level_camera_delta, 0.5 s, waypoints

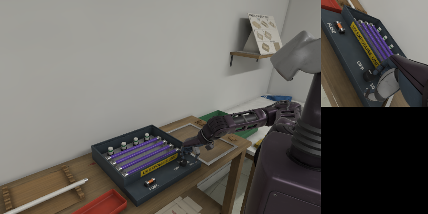R 141 522 724, 2 100 4, -89 0 46, 25, tips 12 13 104, 12 65 105, 5 36 62, -8 34 55, -18 33 49. Base. Camera 591, 2 38 93, 100 -4 0

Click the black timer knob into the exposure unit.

R503519498496500503501t500500500i500501500m500500500r500500500l500500501 B500500500
